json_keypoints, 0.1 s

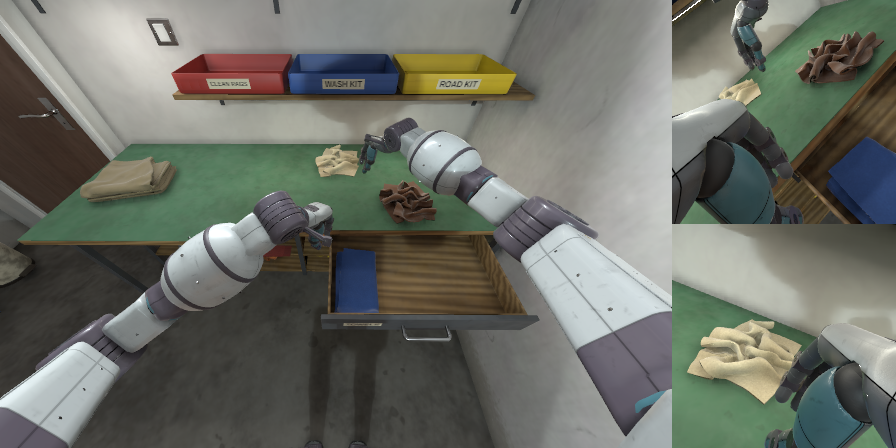R 985 -120 925, 7 27 -96, 100 3 8, 32, tips 21 32 153, 30 84 155, 6 85 154. L 603 45 922, 7 -2 -100, -93 35 -7, 32, tips 21 -31 153, 30 -84 154, 6 -84 155. Base. Head 0 49. Camera 182 0 1464, 66 0 -75, 0 -100 0
{"right": {"points": [976.1, -152.7, 1040.2, 959.0, -120.5, 922.9, 1011.0, -119.0, 927.3], "thumb": [21.5, 31.7, 153.0], "index": [29.7, 84.1, 154.6], "middle": [6.0, 84.6, 154.1]}, "left": {"points": [595.4, 47.5, 1042.0, 579.0, 53.9, 920.4, 627.7, 35.6, 924.1], "thumb": [21.4, -31.5, 153.2], "index": [29.7, -83.9, 154.5], "middle": [5.9, -84.4, 154.5]}, "base": [0.0, 0.0, 0.000], "head": [-0.001, 0.848]}

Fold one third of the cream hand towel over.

{"right": {"points": [976.2, -152.9, 1040.2, 959.2, -120.6, 922.9, 1011.0, -119.2, 927.3], "thumb": [21.4, 31.9, 153.0], "index": [29.8, 84.0, 154.6]}, "left": {"points": [617.9, 61.8, 1047.6, 601.8, 67.9, 926.0, 649.5, 47.5, 929.8], "thumb": [21.3, -31.6, 153.2], "index": [29.8, -84.2, 154.8], "middle": [6.0, -84.6, 154.7]}, "base": [0.1, 0.0, 0.000]}
